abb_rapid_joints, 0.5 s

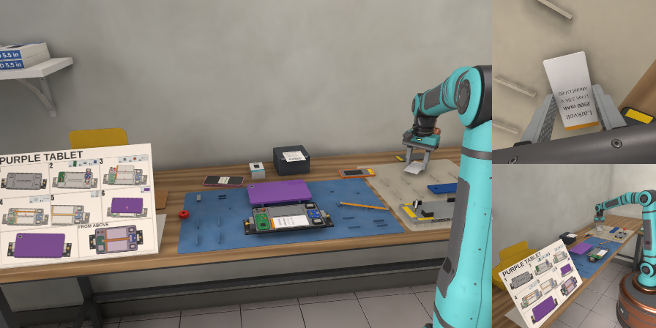R joints 24 8 104 0 67 30, 664 -266 25, 0 1 -100, 81 59 1, 47. Base. Camera -385 520 614, 89 -13 -43, -16 -99 -5
MoveAbsJ [23.9,8.4,104.1,0.4,67.4,29.7], vmax, fine, tool0;
g_MoveTo 47.2;
Set_base [0.0,0.0,0.0];

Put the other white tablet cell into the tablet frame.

MoveAbsJ [17.8,1.7,106.0,0.2,71.8,17.5], vmax, fine, tool0;
g_MoveTo 43.3;
Set_base [-0.1,0.1,0.0];
